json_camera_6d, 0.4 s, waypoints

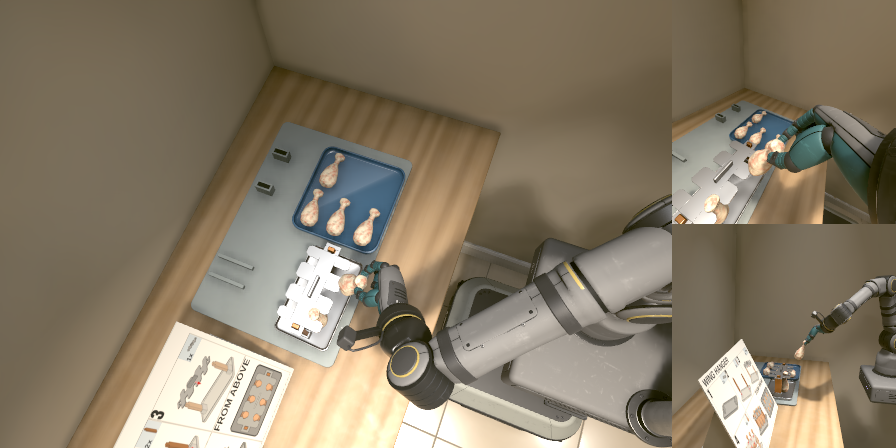R 43 94 745, -45 8 89, 35 -90 26, 7, tips 13 26 105, 13 55 105, 5 37 56. Base. Camera 964, -8 -35 -93
{"arm": {"position": [0.043, 0.094, 0.745], "rotation": [-0.822, -0.427, -0.377, 0.348, -0.901, 0.259], "gripper": 0.007, "thumb": [0.013, 0.026, 0.105], "index": [0.013, 0.055, 0.105], "middle": [0.005, 0.037, 0.056]}, "base": [0.000, 0.000, 0.000]}

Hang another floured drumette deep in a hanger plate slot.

{"arm": {"position": [0.049, 0.141, 0.813], "rotation": [-0.792, -0.467, -0.393, 0.382, -0.881, 0.278], "gripper": 0.000, "thumb": [0.014, 0.031, 0.104], "index": [0.014, 0.050, 0.104], "middle": [0.005, 0.037, 0.056]}, "base": [0.000, 0.000, 0.000]}
